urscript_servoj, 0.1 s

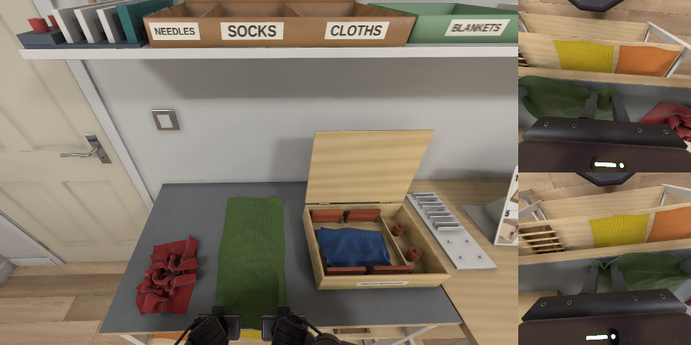R joints 15 39 -81 114 12 -74 72, 316 -61 816, 41 1 -91, 0 100 0, 22. L joints 2 43 -69 117 22 -69 54, 317 102 817, 41 0 -91, -1 100 0, 25. Torso joints 829. Base. Head 0 42. Camera 136 0 1547, 74 0 -67, 0 -100 0
servoj([0.2659, 0.6810, -1.4182, 1.9928, 0.2076, -1.2880, 1.2509]) # right
rq_move(204) # right
servoj([0.0289, 0.7448, -1.2012, 2.0415, 0.3784, -1.2008, 0.9500]) # left
rq_move(197) # left
set_torso([0.829])
set_base([0.000, 0.000, 0.0000])
set_head([-0.0009, 0.7338])

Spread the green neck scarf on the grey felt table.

servoj([0.2538, 0.6970, -1.4048, 1.9983, 0.2011, -1.2765, 1.2489]) # right
rq_move(171) # right
servoj([0.0013, 0.7567, -1.1660, 2.0461, 0.3515, -1.1858, 0.9570]) # left
rq_move(177) # left
set_base([0.000, 0.000, -0.0002])
